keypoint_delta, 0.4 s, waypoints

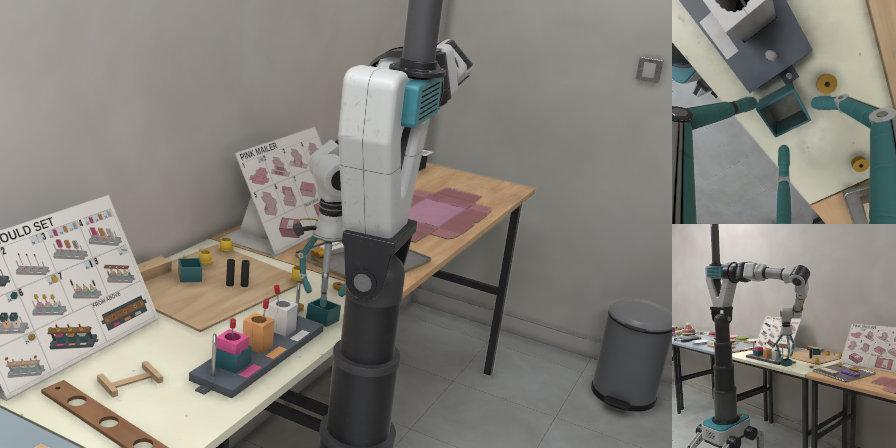R 46 836 1754, 0 100 0, 6 0 100, 74, tips 0 -43 199, 38 22 200, -37 21 200. Base. Camera 1705, 3 35 94, 100 -9 0

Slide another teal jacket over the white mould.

R501534501497500506503499497t500501500i500500500m500500500 B500500500
